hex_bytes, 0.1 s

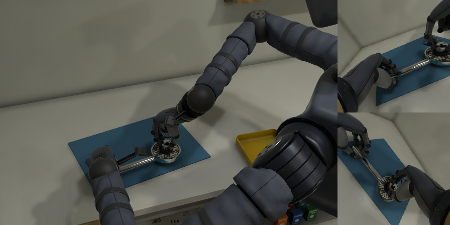R -4 867 1050, 0 100 0, -76 0 64, 22, tips 15 29 124, 24 65 125, 6 67 125, -10 41 57, -22 41 52. L -147 901 972, 19 91 38, 46 26 -85, 13, tips 15 -31 124, 22 -58 125, 5 -60 125, -13 -60 121, -28 -56 109. Base. Camera 926, 0 58 81, 100 0 0

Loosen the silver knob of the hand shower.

7FD7FA8007FB7F458EED1800800800800800800800800800800800800800800800800800800800800800FFA8008008008008008008018107F4800800800800800800800800800
